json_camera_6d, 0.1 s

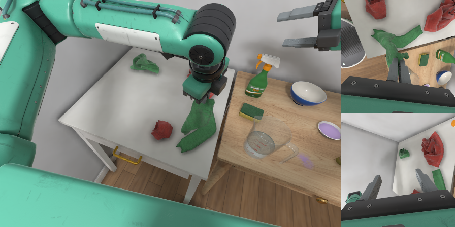R 309 -222 429, -61 -27 75, 62 43 66, 80. L 94 -45 450, 15 38 91, 64 -74 20, 4. Base. Head 12 52. Camera 1375, 0 -61 -79
{"right": {"position": [0.309, -0.222, 0.429], "rotation": [0.496, -0.863, 0.092, 0.619, 0.426, 0.660], "gripper": 0.080}, "left": {"position": [0.094, -0.045, 0.450], "rotation": [-0.755, -0.550, 0.357, 0.638, -0.743, 0.204], "gripper": 0.004}, "base": [0.000, 0.000, 0.000], "head": [0.210, 0.907]}

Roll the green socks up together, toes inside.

{"right": {"position": [0.309, -0.222, 0.429], "rotation": [0.496, -0.863, 0.092, 0.619, 0.426, 0.660], "gripper": 0.080}, "left": {"position": [0.094, -0.045, 0.450], "rotation": [-0.754, -0.551, 0.357, 0.638, -0.742, 0.203], "gripper": 0.004}, "base": [0.000, 0.000, 0.000], "head": [0.210, 0.906]}
